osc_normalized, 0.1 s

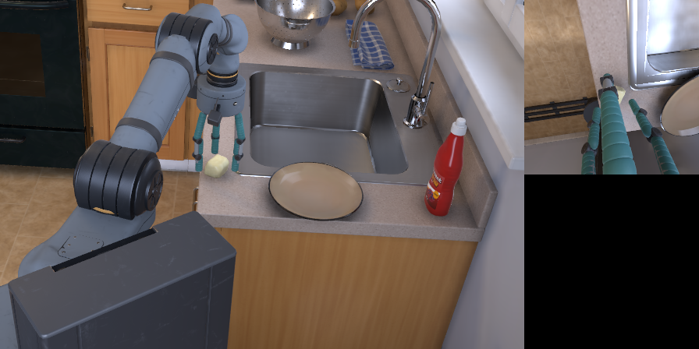R 453 -514 948, -1 1 -100, 0 -100 -1, 75. Base. Camera -608 271 1871, 61 -53 -58, -60 -79 9

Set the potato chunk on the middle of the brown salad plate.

[0.000, -0.001, -0.025, 0.000, 0.000, 0.000, -0.17, 0.000, 0.000, 0.000]
